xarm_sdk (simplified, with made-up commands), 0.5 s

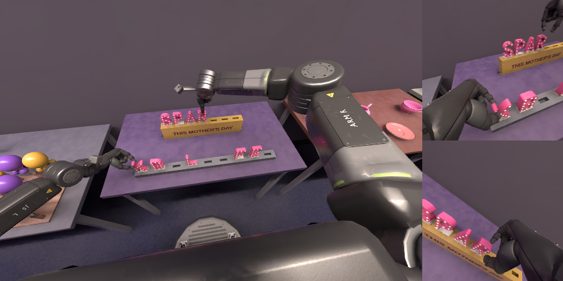R 627 -46 953, 0 1 -100, 100 -1 0, 17, tips 15 24 125, 15 68 126, 7 45 65, -10 41 58, -22 41 52. L 421 295 850, 0 -51 -86, -100 0 0, 8, tips 15 -30 124, 15 -62 126, 6 -43 74, -10 -40 66, -22 -39 59. Base. Head -8 52. Camera 75 -8 1416, 60 -9 -80, -15 -99 0
right.set_servo_cartesian([626.8, -45.6, 953.1, 179.8, -0.4, 89.6])
right.set_gripper_position(155)
right.move_thumb(15.0, 23.6, 124.5)
right.move_index(14.8, 67.6, 126.0)
right.move_middle(6.8, 44.6, 64.9)
right.move_ring(-10.0, 40.9, 58.0)
right.move_little(-21.9, 40.7, 52.3)
left.set_servo_cartesian([420.8, 295.0, 849.6, 180.0, -30.4, -89.9])
left.set_gripper_position(67)
left.move_thumb(14.9, -29.9, 124.4)
left.move_index(15.3, -61.7, 126.0)
left.move_middle(6.1, -43.2, 74.4)
left.move_ring(-9.8, -39.9, 65.9)
left.move_little(-21.6, -39.4, 59.2)
base.move(0.0, 0.0, 0.0)
head.move(-8.4, 52.0)

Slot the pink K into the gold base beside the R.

right.set_servo_cartesian([515.4, -43.4, 964.1, 179.9, -8.4, 90.1])
right.set_gripper_position(167)
right.move_thumb(15.0, 23.1, 124.4)
right.move_index(15.0, 70.4, 125.1)
right.move_middle(6.6, 43.9, 73.7)
right.move_ring(-9.9, 40.6, 63.5)
right.move_little(-21.6, 38.9, 58.5)
left.set_servo_cartesian([420.8, 294.5, 855.7, 180.0, -30.4, -89.9])
left.set_gripper_position(0)
left.move_thumb(16.8, -42.5, 120.9)
left.move_index(17.7, -48.0, 121.6)
left.move_middle(6.1, -43.2, 71.5)
left.move_ring(-9.9, -39.9, 62.9)
left.move_little(-20.6, -39.4, 57.2)
base.move(-0.1, -0.1, 0.0)
head.move(-8.3, 51.9)
